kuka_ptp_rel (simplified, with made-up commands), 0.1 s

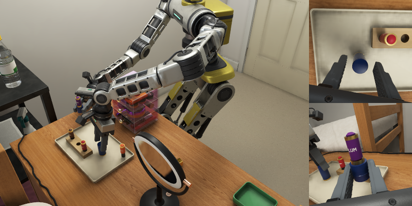R joints 43 -15 -35 40 -62 26 -106, 601 196 91, 52 86 0, 86 -52 0, 25. L joints 97 52 -118 73 -85 61 -145, 551 382 62, 19 4 -98, 23 -97 1, 47. Torso joints 352. Base. Camera 576 1144 794, -23 -76 -60, -95 30 -1

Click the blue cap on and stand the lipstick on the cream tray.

R: GRIP(0.0)
L: PTP_REL {A1 -1.01, A2 -0.43, A3 0.02, A4 -0.64, A5 -0.11, A6 -0.84, A7 -0.03}
